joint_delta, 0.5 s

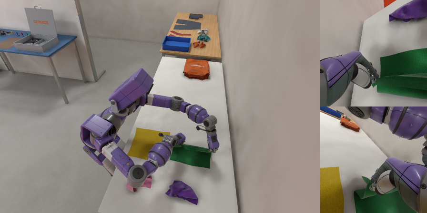R joints 106 22 -87 106 -114 43 -155, 447 142 885, -6 23 -97, 42 89 19, 0, tips 15 41 123, 21 55 126, 4 55 125, -12 49 122. L joints 106 30 -66 62 75 -72 -23, 667 180 885, -5 23 -97, -66 72 21, 0, tips 12 -47 121, 22 -53 125, 3 -55 125, -12 -49 122. Torso joints 370. Base. Camera 659 -687 1956, -30 69 -66, 91 41 2

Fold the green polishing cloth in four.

R451584497514528420433500t505533483i499479490m501489494 L501419465450437506548500t507475486i498518491m501511494r500501500 B500500500
